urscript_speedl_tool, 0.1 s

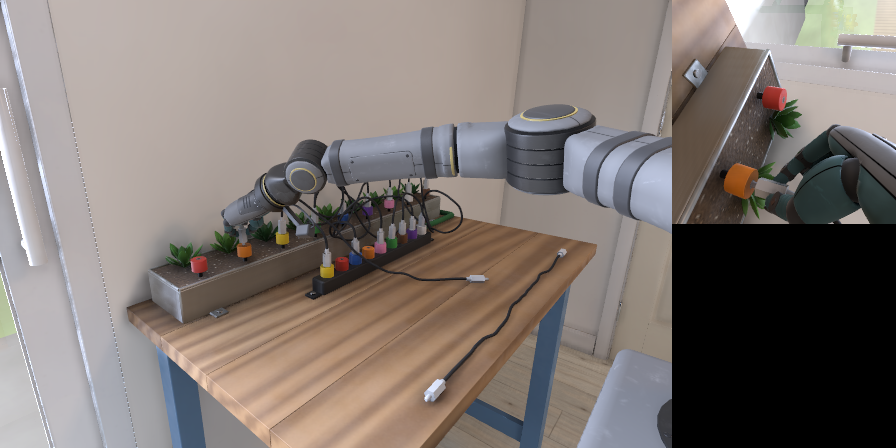R -171 233 697, -15 68 72, -98 0 -21, 0, tips 10 33 103, 13 52 105, 6 38 53. Base. Camera 354, 0 30 95, 100 1 0

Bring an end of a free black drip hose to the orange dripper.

speedl(in_tool([0.000, 0.000, 0.000, 0.00, 0.00, 0.00]), a=5)
rq_move(255)
set_thumb([0.000, 0.000, 0.000])
set_index([0.000, 0.000, 0.000])
set_middle([0.000, 0.000, 0.000])
set_base([0.000, 0.000, 0.00])
